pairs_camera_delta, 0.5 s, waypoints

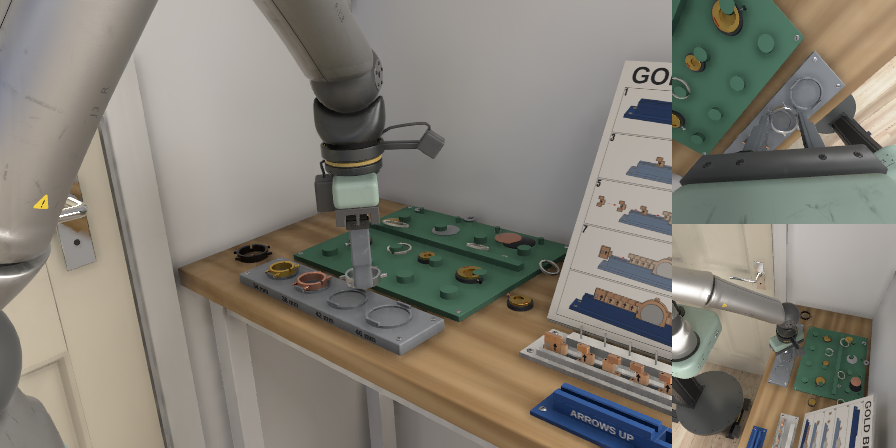R 31 51 851, 9 93 35, -1 35 -94, 41. Camera 404, -9 -93 -35

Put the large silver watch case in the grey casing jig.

position x=-19 y=+10 z=+16 rotation rx=-1.5 ry=-16.4 rz=-5.9 grip=-5
